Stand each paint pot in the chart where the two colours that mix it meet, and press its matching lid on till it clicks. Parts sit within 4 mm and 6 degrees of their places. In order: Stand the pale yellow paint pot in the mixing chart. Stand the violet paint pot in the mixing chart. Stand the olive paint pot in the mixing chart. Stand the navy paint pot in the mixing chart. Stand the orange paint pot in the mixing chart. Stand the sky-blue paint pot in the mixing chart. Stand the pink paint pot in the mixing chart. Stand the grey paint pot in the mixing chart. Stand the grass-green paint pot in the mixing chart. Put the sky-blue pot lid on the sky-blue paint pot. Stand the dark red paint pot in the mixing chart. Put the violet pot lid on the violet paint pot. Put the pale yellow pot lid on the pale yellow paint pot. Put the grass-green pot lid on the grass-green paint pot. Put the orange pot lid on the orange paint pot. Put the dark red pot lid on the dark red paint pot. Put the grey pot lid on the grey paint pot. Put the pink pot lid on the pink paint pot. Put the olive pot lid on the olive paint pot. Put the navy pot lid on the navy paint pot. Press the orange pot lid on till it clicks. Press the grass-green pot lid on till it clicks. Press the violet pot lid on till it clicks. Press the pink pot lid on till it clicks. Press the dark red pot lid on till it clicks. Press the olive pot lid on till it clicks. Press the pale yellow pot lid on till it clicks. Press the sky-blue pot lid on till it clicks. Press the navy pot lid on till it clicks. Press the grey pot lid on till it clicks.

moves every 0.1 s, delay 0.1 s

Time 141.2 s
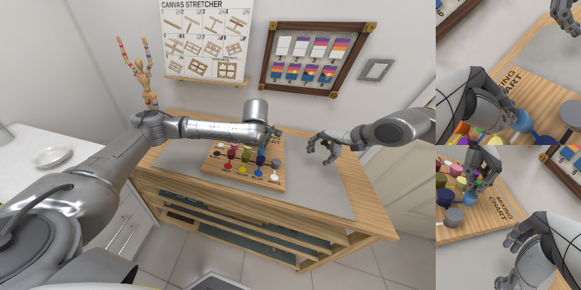C542 R596608350499600502471498596050t513518634i526584635m507584635r489543571e648555251 L550615375501600502438502421000t518454634i526445636m507448634r489453560e444575351

L499510499t500497499m500500501r500501502
L499513499t500493497i499505498m500502499
L499514499t501491497i498506498m500504498
Lt501491497r500500499
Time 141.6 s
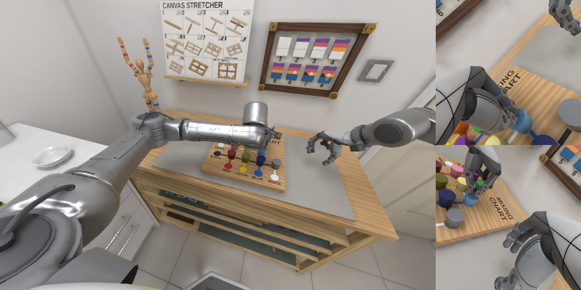C542 R597608351499600502471497596050t513518634i526584635m507584635r489543571e649555252 L551617375502600503438503421000t518454634i526446636m507447634r489454561e445577351

Lt501491497r500499499
Lt501491497
L498511499
L498502499e501497501
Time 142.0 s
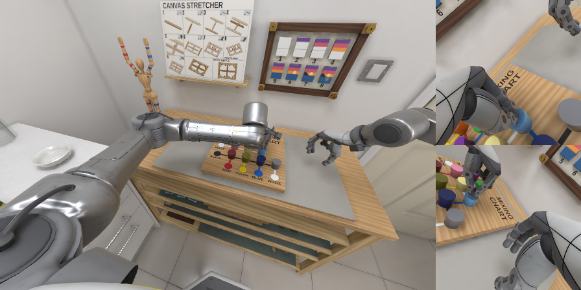C542 R597608351499600502471498596050t513518634i526584635m507584635r489543571e649555252 L551617375502600502438503421000t518454633i525446636m507448634r489453561e445577351

L498492497e501491502
L494488484t501491497r500500499e497494501
L489489468t501491497e492498500
L487496463t501491497
